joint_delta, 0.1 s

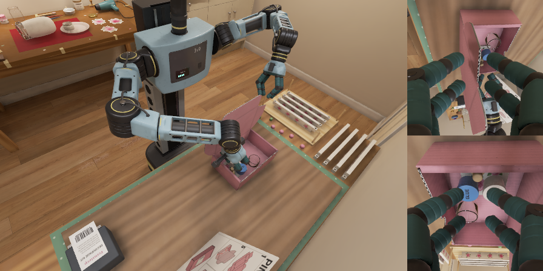R joints 95 37 -100 89 -75 67 49, 529 -88 124, 4 33 -94, -100 2 -4, 24, tips 19 -20 131, 19 20 131, -19 20 131, -19 -20 131. L joints 138 74 -122 126 -65 65 52, 421 184 255, 24 -44 -87, 97 11 22, 23, tips 19 20 131, 19 -19 131, -19 -20 131, -19 20 131. Torso joints 620. Base. Camera 741 -486 782, -45 45 -77, 65 76 6

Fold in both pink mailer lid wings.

R540630527587513522477501t500499500i500499500m500499500r500500500 L500499500500500500501501t500500500i500500500m500500500r500500500 B500500500
